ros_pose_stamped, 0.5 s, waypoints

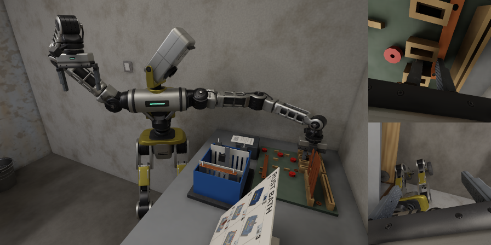R 313 -256 434, 0 0 -100, 0 -100 0, 110. L 281 722 27, 0 1 -100, 47 88 1, 23. Base. Camera 1070 90 601, -92 4 -39, 5 100 -2
right_pose: {position: {x: 0.3131, y: -0.2555, z: 0.4339}, orientation: {x: -1.000, y: 0.001, z: 0.000, w: 0.000}}
right_gripper: {position: 0.1100}
left_pose: {position: {x: 0.2813, y: 0.7223, z: 0.0269}, orientation: {x: 0.245, y: 0.970, z: 0.004, w: 0.001}}
left_gripper: {position: 0.0230}
base: {forward: 0.0000, left: 0.0000, turn_left: 0.000}

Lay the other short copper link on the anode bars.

right_pose: {position: {x: 0.3130, y: -0.2553, z: 0.4345}, orientation: {x: -1.000, y: 0.001, z: 0.000, w: 0.000}}
left_pose: {position: {x: 0.2888, y: 0.7354, z: 0.0383}, orientation: {x: 0.245, y: 0.970, z: 0.001, w: -0.001}}
left_gripper: {position: 0.0229}
